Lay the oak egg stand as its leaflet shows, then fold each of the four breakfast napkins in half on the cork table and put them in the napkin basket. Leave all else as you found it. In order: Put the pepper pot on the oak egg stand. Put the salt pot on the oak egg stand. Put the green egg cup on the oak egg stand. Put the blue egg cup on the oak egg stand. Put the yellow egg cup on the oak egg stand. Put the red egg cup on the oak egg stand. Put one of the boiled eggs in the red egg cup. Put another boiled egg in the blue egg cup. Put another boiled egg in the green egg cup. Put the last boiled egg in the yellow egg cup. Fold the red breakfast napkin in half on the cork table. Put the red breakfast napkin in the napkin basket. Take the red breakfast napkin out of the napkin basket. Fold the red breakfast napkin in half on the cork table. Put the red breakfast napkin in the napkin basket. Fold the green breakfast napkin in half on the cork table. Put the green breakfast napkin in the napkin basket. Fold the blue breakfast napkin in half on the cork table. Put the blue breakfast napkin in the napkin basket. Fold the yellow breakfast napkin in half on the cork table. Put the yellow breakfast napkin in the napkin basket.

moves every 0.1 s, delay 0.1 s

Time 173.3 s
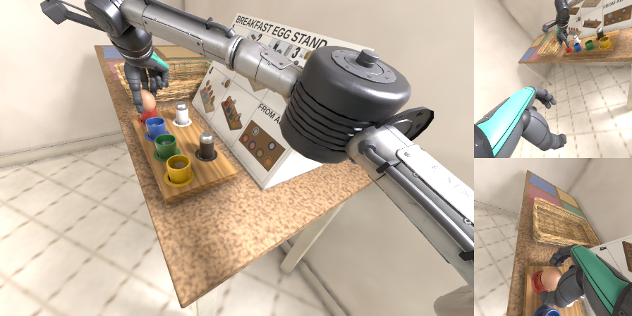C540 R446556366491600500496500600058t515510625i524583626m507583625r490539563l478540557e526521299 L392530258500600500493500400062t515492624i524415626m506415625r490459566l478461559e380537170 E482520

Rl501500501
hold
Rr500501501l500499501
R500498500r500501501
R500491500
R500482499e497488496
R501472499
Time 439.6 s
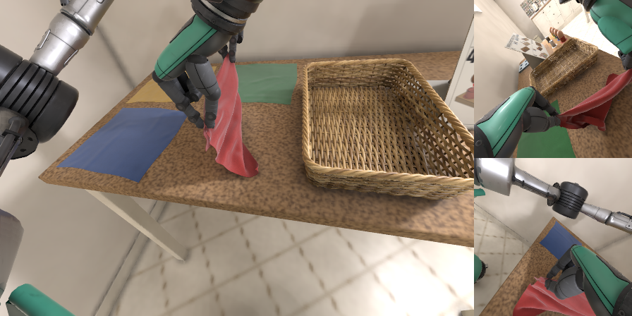C547 R478541312500600500403500523000t514533624i517546624m507545563r490543556l478542551e570510264 L490538362500600500403500523000t515460626i518446626m507455563r490457556l478458551e423523309 E522528

R518481496 L519483496
R519482496 L518484496
R519481495 L518484495
R518481495 L519484495
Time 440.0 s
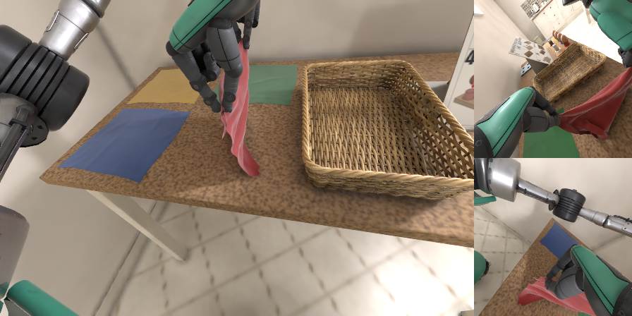C547 R486534310500600500403500523000t514533624i517546624m507545563r490543556l478542551e576508260 L498532360500600500403500523000t515460626i518446626m507455563r490457556l478458551e430519310 E522528

R518481496 L519483495
R518481496e509493492 L518484496
R516483496 L516486497
R513486496 L514488496
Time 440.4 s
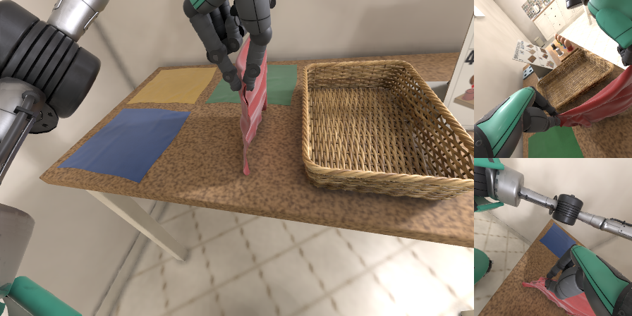C547 R494526309500600500403500523000t514533624i517546624m507545563r490543556l478542551e580506257 L506525358500600500403500523000t515460626i518446626m507455563r490457556l478458551e437515310 E522528

R510490497 L510492497
R507492499 L507493499
R504496500 L503496499
hold
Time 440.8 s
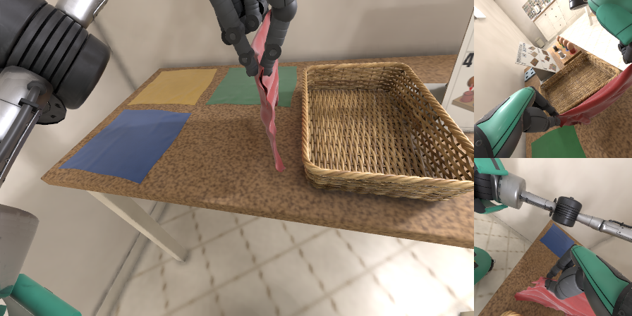C547 R499522308500600500403500523000t514533624i517546624m507545563r490543556l478542551e582505256 L511522357500600500403500523000t515460626i518446626m507455563r490457556l478458551e443512309 E522528

hold
hold
hold
hold
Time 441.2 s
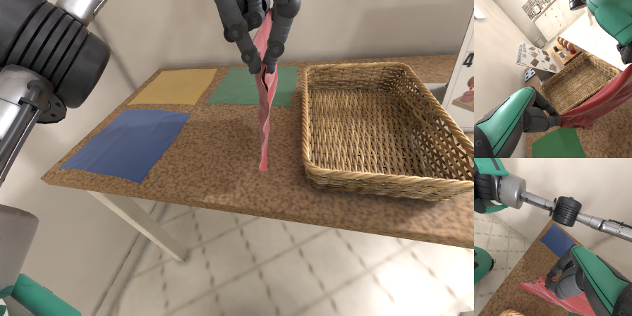C547 R499522308500600500403500523000t514533624i517546624m507545563r490543556l478542551e582505255 L511521357500600500403500523000t515460626i518446626m507455563r490457556l478458551e443512309 E522528

hold
hold
hold
hold
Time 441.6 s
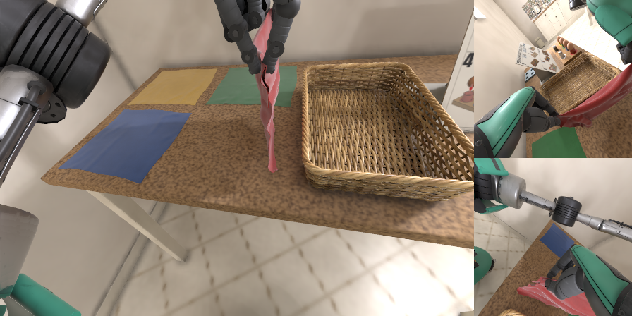C547 R499522308500600500403500523000t514533624i517546624m507545563r490543556l478542551e582505255 L511521357500600500403500523000t515460626i518446626m507455563r490457556l478458551e443512309 E522528

R500499499
hold
hold
hold
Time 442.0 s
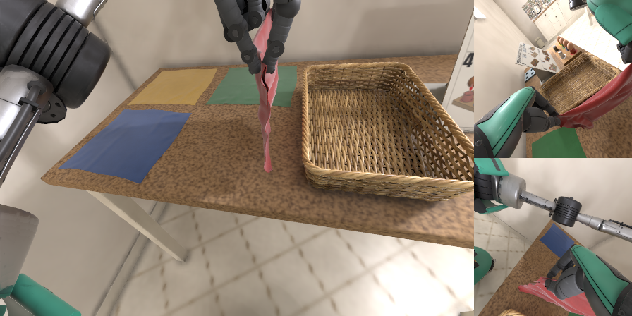C547 R499521308500600500403500523000t514533624i517546624m507545563r490543556l478542551e582505255 L511521357500600500403500523000t515460626i518446626m507455563r490457556l478458551e443512309 E522528

hold
hold
hold
hold
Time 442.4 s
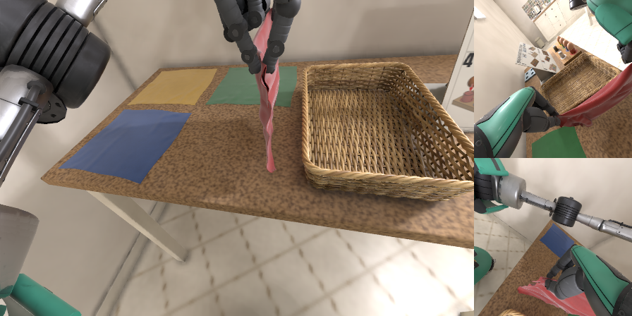C547 R499521308500600500403500523000t514533624i517546624m507545563r490543556l478542551e582505255 L511521357500600500403500523000t515460626i518446626m507455563r490457556l478458551e443512309 E522528

hold
hold
hold
hold
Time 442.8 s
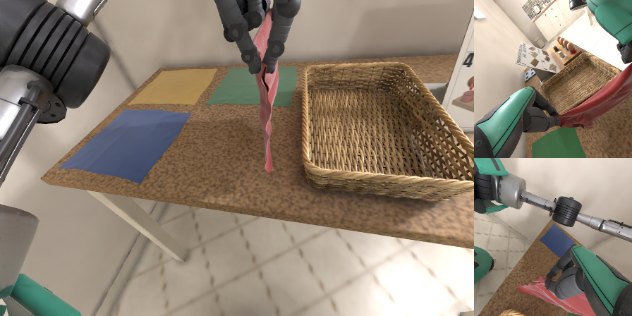C547 R499521308500600500403500523000t514533624i517546624m507545563r490543556l478542551e582505255 L511521357500600500403500523000t515460626i518446626m507455563r490457556l478458551e443512309 E522528

hold
R500503500 L501503500
R500507500 L501507500
R500511500 L500511500
R499514500 L498513500
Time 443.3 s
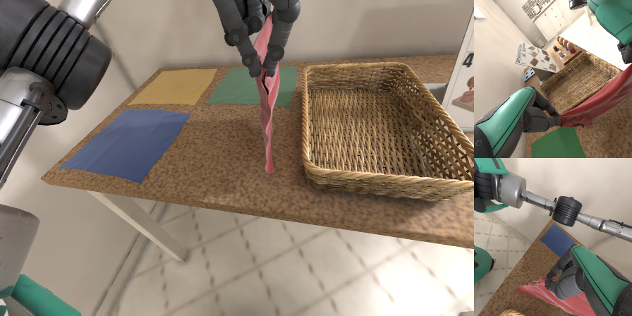C547 R499522308500600500403500523000t514533624i517546624m507545563r490543556l478542551e583506256 L511522357500600500403500523000t515460626i518446626m507455563r490457556l478458551e442513310 E522528

R495515500e502505501 L494515501
R490516501e498502503 L490515502e486508502
R487515502 L488515502
R485513503 L486511502
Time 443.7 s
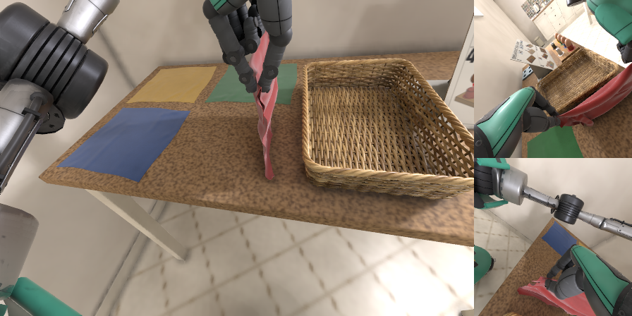C547 R497528308500600500403500523000t514533624i517546624m507545563r490543556l478542551e583507256 L509528357500600500403500523000t515460626i518446626m507455563r490457556l478458551e437517310 E522528

R485514502 L485514502
R486514503 L485514503
R486514503 L486514503
R486514503 L486514503
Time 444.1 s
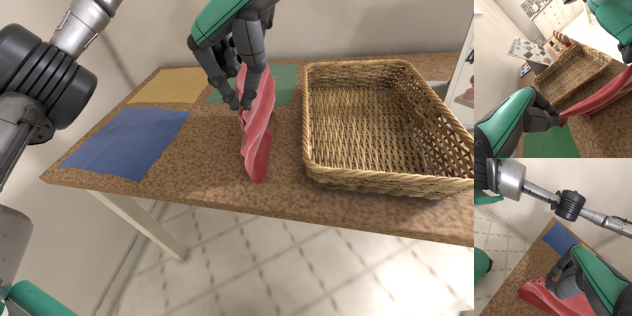C547 R491535309500600500403500523000t514533624i517546624m507545563r490543556l478542551e580509259 L503534359500600500403500523000t515460626i518446626m507455563r490457556l478458551e431521310 E522528

R486513503 L485513503
R485513503 L486513503
R485513502e491502505 L485513503
R485513502e490501505 L485514503
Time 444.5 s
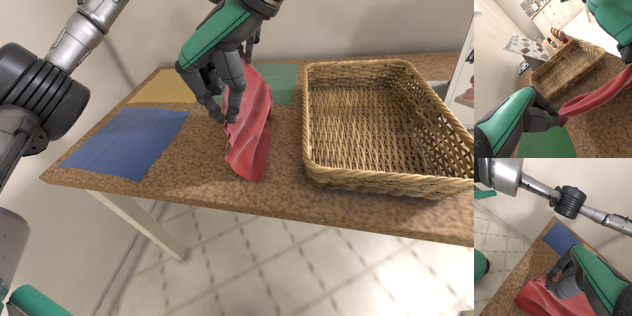C547 R485541311500600500403500523000t514533624i517546624m507545563r490543556l478542551e576511262 L497540360500600500403500523000t515460626i518446626m507455563r490457556l478458551e426524310 E522528

R486512503e490502505 L485513503
R485512503e490503505 L485512503
R485513503 L485512502
R484513503 L485512503
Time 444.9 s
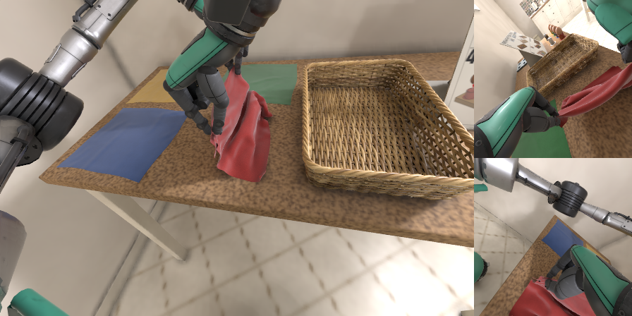C547 R478546312500600500403500523000t514533624i517546624m507545563r490543556l478542551e571511264 L490546362500600500403500523000t515460626i518446626m507455563r490457556l478458551e421527309 E522528

R484512503 L484512503e489503496
R484512503 L484512503e490500497
R484511503 L484511503e491502497
R484511503 L483511504
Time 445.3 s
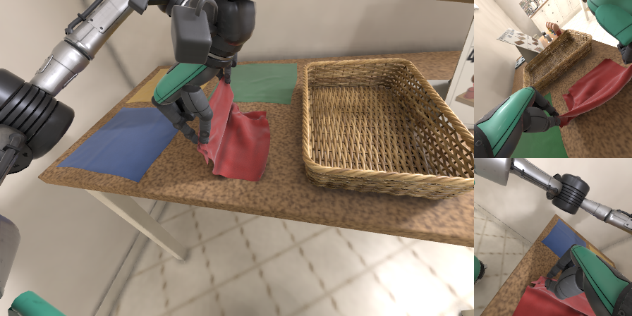C547 R471552314500600500403500523000t514533624i517546624m507545563r490543556l478542551e565513266 L483552363500600500403500523000t515460626i518446626m507455563r490457556l478458551e416529307 E522528

R484510504 L483510504
R483510503 L483509503
R482508503 L482508503
R482507503 L482508503500500501500
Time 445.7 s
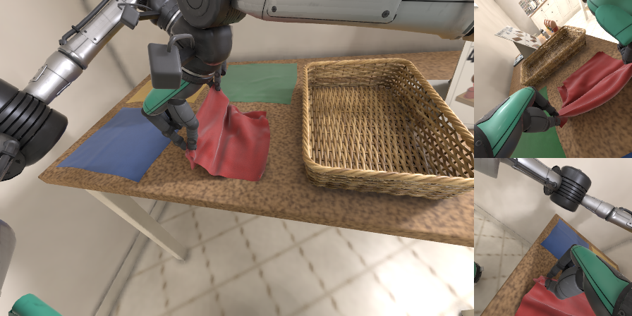C547 R464557315500600500403500523000t514533624i517546624m507545563r490543556l478542551e559516268 L476556365500600500403500523000t515460626i518446626m507455563r490457556l478458551e412531305 E522528

R484506503 L484506503
R487504503 L486504503
R490502502e489498501 L489502502
R492501501 L493501501
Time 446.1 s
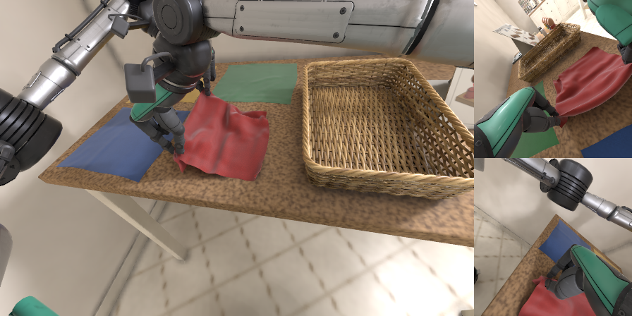C547 R457559317500600500403500523000t514533624i517546624m507545563r490543556l478542551e552517270 L469559367500600500403500523000t515460626i518446626m507455563r490457556l478458551e410532304 E522528

L497500500
R499500500 L499500500
R500500500
hold
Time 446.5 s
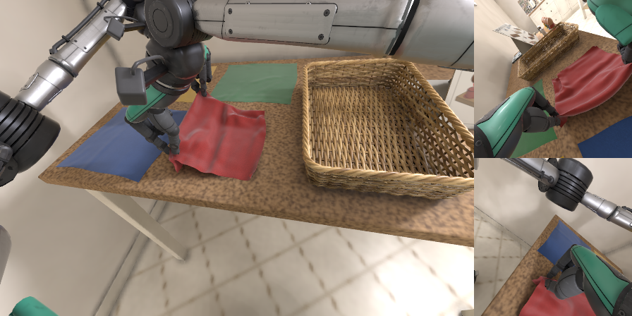C547 R455560317500600500403500523000t514533624i517546624m507545563r490543556l478542551e550517270 L467559367500600500403500523000t515460626i518446626m507455563r490457556l478458551e409532304 E522528

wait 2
R499499500t501511497i501492497m500500501r500499501l500500501 L499500500t501485495i500514495m500500501r500500501
R497499500t501506499i500502500m500499505r500498504l501498503 L497500500t501496498i499504498m500501505r500501504l500501501
R496500500t501500499i498513501m500499507r500498508l501497505 L496499501t501506498i498491500m500501506r500502508l501502505
R497500501t501499500i498519503m500497509r500498508l501498507 L496499501t501509499i499490500m500502508r500502505l501502508
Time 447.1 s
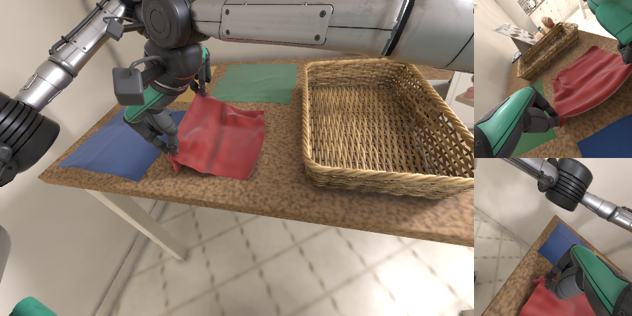C547 R454560317500600500403500523000t514533625i517547624m507544566r490542558l478541553e549517270 L466560367499600500403499523000t514461626i516447626m507456566r490458558l478459552e409532304 E522528

R498499501t500497500i497519501m499499507 L498498500t501509498i499488499m500500507
R498497500i499507500m500500502r500500502 L498497500t500506500i499495499r500500502
R498494499t500499500m500501502r500500501l500500502 L498494500t500502500
R499491499r500500501 L499491500i500501500r500500502
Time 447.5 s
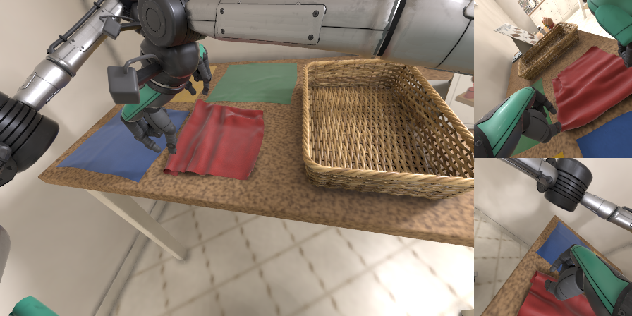C547 R453559318500600500403500523008t515531624i515565626m506543573r490540565l479539559e548517270 L465559368499600500403500523008t515470624i515436625m507456574r490460563l479461559e409532304 E522528

R501487500i500499500 L502487499r500500502
R503486499 L504486499
R503490499 L503490499
hold
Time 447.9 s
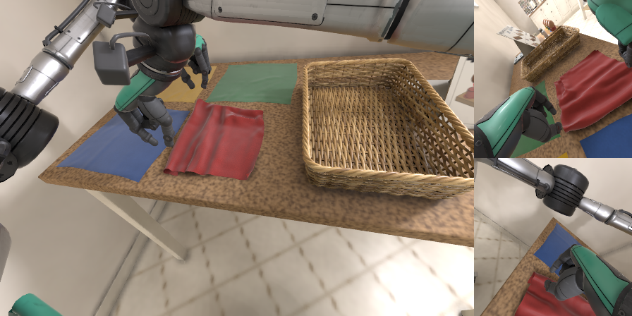C547 R454554318500600500403500523007t515531624i515563626m507543574r490540566l479539560e548515270 L466554367500600500403500523008t515470624i516437625m507456574r490460566l479461559e410530305 E522528

hold
hold
hold
R505500498t500502500i501496500 L505500497t500497500i500502500
R511501497t500504500i501494500 L511501495t500495500i500504500
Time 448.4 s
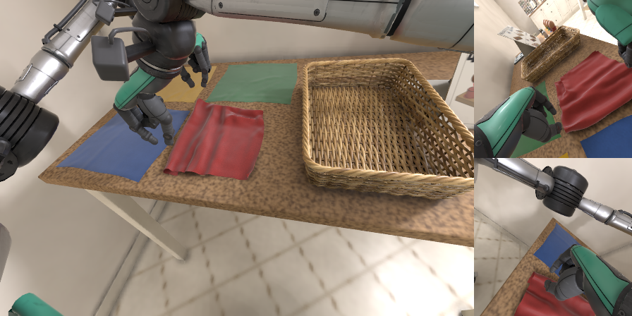C547 R454554318500600500403500523007t515531624i515563626m507543574r490540566l479539560e548515270 L466554367499600500403499523008t515470624i516437625m507456574r490460566l479461559e411530305 E522528

R518502496t500504500i501493500 L517502494t500495500i500505500
R523503494t500504500i501493500e524498497 L522502492t500495500i501505500e501500500
R527503493t500504500i501493499e529498495 L526503490t500495500i501505500e502500500
R530503492t500504500e531500494 L529503489t500495500i501505500e505501502
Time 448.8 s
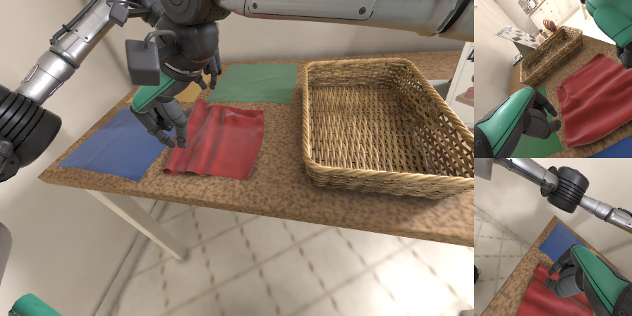C547 R462555315500600500403500523000t515536624i516555626m507543574r490540566l479539560e556515269 L474555364499600500403499523000t515464625i516443626m507456574r490460566l479461559e411530305 E522528

R532503492t500504500e532502492 L530503488t500495500i500505500
R532503493t500504500e531504491 L530504488t500498500
R531503493t500505500e529503490 L530504489t501490497i502510497m500500499r500500499l500500499
R531504492t500504499i500496499e528503489 L531504489t502478491i504522490m500500497r500500497l500500497
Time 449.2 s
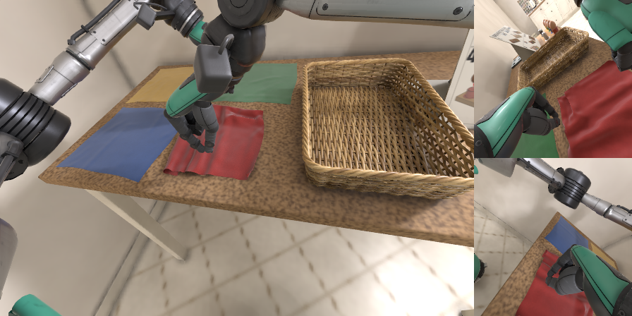C547 R476556312500600500403499523000t515539625i517552625m507543574r490540566l479539560e569515265 L487556359499600500403499523000t515460625i516447626m507456574r490460566l479461559e413531306 E522528

R531505492t501507498i501493498m500500497r500500497l501500497e527505488 L530505488t503474489i505525488
R530507493t500504498i500494498e525506488 L528507489t501484494i502516494m500500497r500500497l501499497
R521512495m500500497r500500497e518507491 L520512492t501494498i501506498m500500497r500500497l501499498
R512517497i501495499m500500497r500500497l500500498e511509495 L511517495t501497499i501503499m500500497l501499498
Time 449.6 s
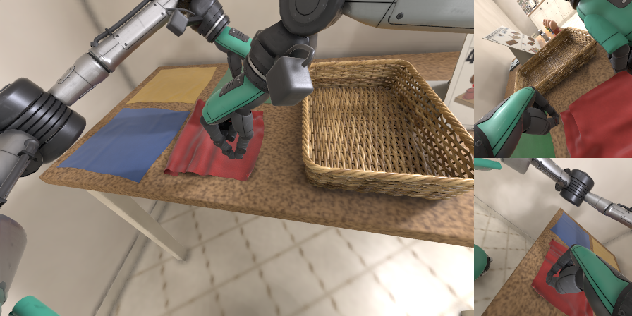C547 R489560309500600500403500523000t515540624i517551625m507544572r490540563l479539557e581517260 L499560354499600500403499523000t514457624i517448626m507456570r490460562l479460556e418532308 E522528

R504516499m500500497r500501498l500501498e505507498 L504515499t501498499i500501500m500500497r500500497l500500498
R501513499 L500512500t500499499i499498500m499500500r499499500l500501500
R500506499r500501499 L500506500t500498499i500499500m500500503r499500503l500501503
Ri500496499 L500502499t501494498i501503499m500500503r500500503l500501503
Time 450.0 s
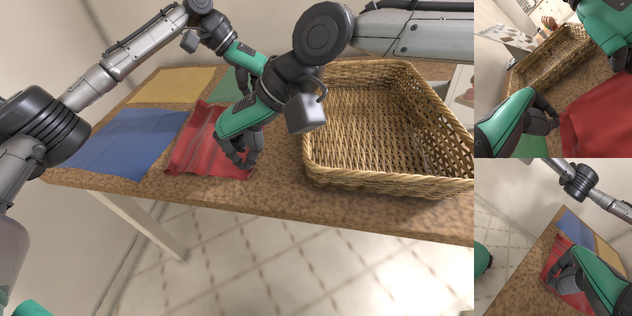C547 R491566309500600500403500523000t515540624i517551626m507544569r490541561l479540555e584521259 L501565354499600500403499523000t514460625i517449626m506456568r490459560l479460554e419535308 E522528

Lt500495499i500501500
Lt501496499i500499500m500500501r500500501
Lm500500502l500500501
Ri501497499 Lt501495498i501502499m500500501l501500500
Lt500497499i500499500
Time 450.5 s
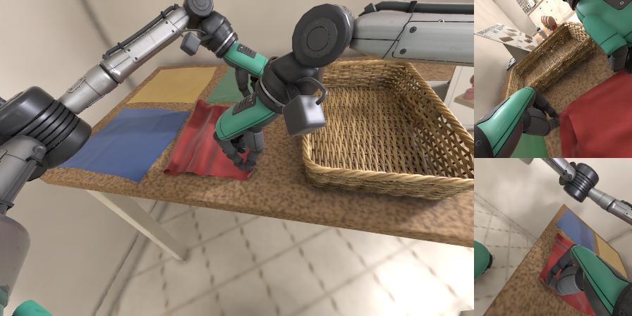C547 R491566309500600500403500523000t515539624i517550625m507544569r490541561l479540555e584521259 L501566354499600500403500523000t514460625i518449625m506456571r490460563l479461557e418535308 E522528

Lt500497499l500500501
Rt500504499i500499500r500500501 Lm500500501r500500501l500500501
R500500500m500500501l500500501
R500501500t500505498m500500502r500500502 L500501500r500500501
R499502500t501505498i501497498m500500501r499500500 L499502500
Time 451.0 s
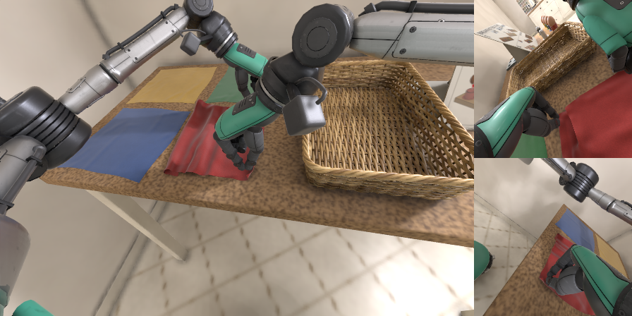C547 R491566309500600500403500523000t515539624i517551626m507544569r490541561l479540555e584521259 L501566354499600500403500523000t514461625i518450625m506456572r490460564l479461558e418535308 E522528

R498504500500500499500m500500499 L499504499
R498505500500500498500i501497499l500500499 L499505499
R498506500499500498500r500500499 L498507500t500497499
R498507500499500498500t500504499i500496499 L498508500
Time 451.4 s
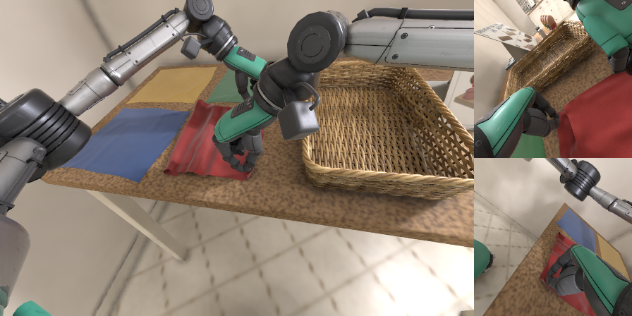C547 R490568309501600500403501523000t515541624i518552625m507544569r490541562l479540556e583521260 L501568354499600500403499523000t514461625i518450625m506456573r490460565l479461558e418536308 E522528

R497507500500500498500 L498507499t501492498i501502499
R497506500 L498506499t502481494i502513494m500500499r500500499l500500499
R498504500500500499500t501509498i501491497 L498505500t504469487i505525486m500500497r500500497l500500498
R499504500t503522491i504479490 L499503500t505462481i505532480
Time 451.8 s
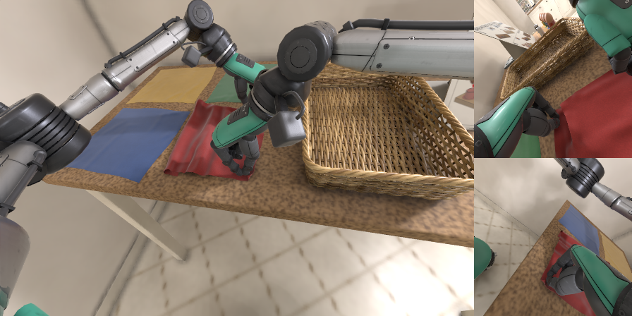C547 R489571309504600499403504523000t515540624i517551625m507543569r490541561l478540555e582522261 L500571354500600500403500523000t514460625i520451625m506456572r490460564l479461558e417538307 E522528

Rt505534483i507469482m500501498r500501498l500500499 L500504501m500500497r500500497l501499498
Rt505535481i507468480m500500497r500501497l500501498 L501503503m500500497r500500497l501499498
R501504500m500500497 L502500504t510476487i504516488m500500497l501499498
R501504500500500499500m500500497r500501497l501501498 L502500504t510477488i504516489m500500497r500499497l500499498
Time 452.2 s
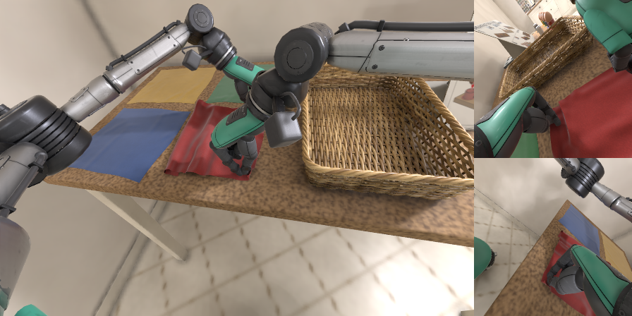C547 R489571309504600499403504523000t512542624i517548625m507544567r490542559l478540554e581522261 L500572354500600500403500523000t509446619i520465618m506455569r490460561l479460555e417538307 E522528

Rt509533483i507468481l500501498 L502500505t510477488m500500497l500500498
R502504499m500501498 L502499506m500500497r500499497l500500498
Rr500501499 L502500507t510477488i504517488m500500497l500499498
Rt510527486m500501499 L502500506r500499498
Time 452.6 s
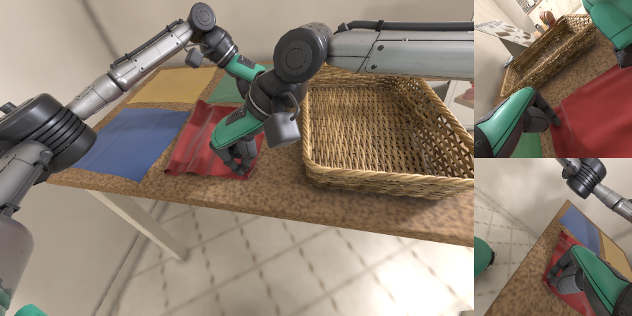C547 R489571309505600499403505523000t508550621i519540621m507544564r490542557l478542552e581522261 L501572356500600500403500523000t508445619i519464619m506453568r490459558l479459553e419538308 E522528

R500500499t510522489i504483487 L502500506l500499499
L502500506r499498499
L502500506m500501498
R500500499i503485489 L501500506
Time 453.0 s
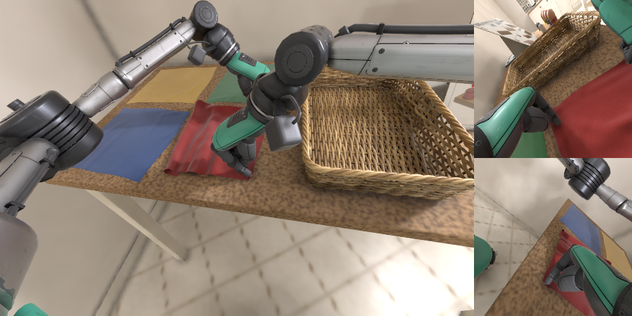C547 R489572309505600499403505523000t508555619i520533618m507546563r490543556l478542551e581522261 L501572358500600500403500523000t508445620i519464619m506452567r490458556l478458551e422538309 E522528

L501500505
R500500499 L501499504
L501500504
hold
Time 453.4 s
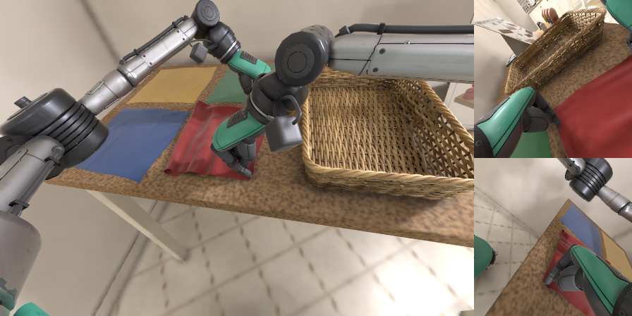C547 R490572308505600499403505523000t508555619i520534618m506546563r490543556l478542551e582522261 L502572361500600500403500523000t508445620i519464619m506452567r490457556l478458551e424537309 E522528

L501500501
hold
hold
R502500500 L501500499
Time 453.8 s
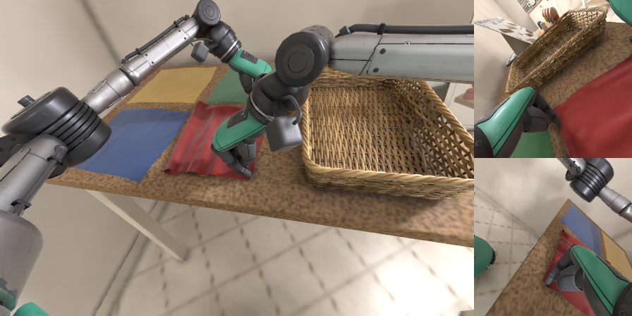C547 R490572308505600499403505523000t508555619i520534618m506546563r490543556l478542551e582522261 L502572362500600500403500523000t508445620i519464619m506452567r490457556l478458551e425537310 E522528

R503500499 L503500499
R505500499499500499500 L505500498
R506500499499500498500 L506500498
R507500498500500498500 L507500498
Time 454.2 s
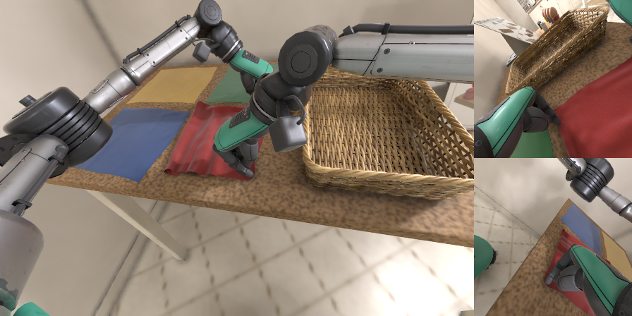C547 R491572308506600498403506523000t508555619i520534618m506547563r490543556l478542551e582522261 L504572361500600500403500523000t508445620i519464619m506452567r490457556l478458551e426537310 E522528

R507501498500500498500 L508500497
R508501498499500498500e502494498 L509500497
R509501498499500497500e502494498 L509500497
R509501498500500497500 L509500497
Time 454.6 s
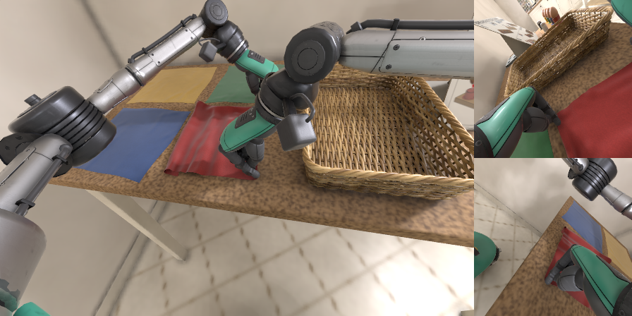C547 R494572307508600498403509523000t508556618i520534618m506547563r490543556l478542551e584520260 L507572360500600500403500523000t508445620i519464619m506452567r490457556l478458551e427537310 E522528

R508501498500500498500 L509500497
R508501498499500498500 L508500498t511477488
R507501499499500498500 L506500498
R505501499 L505500499i504517488
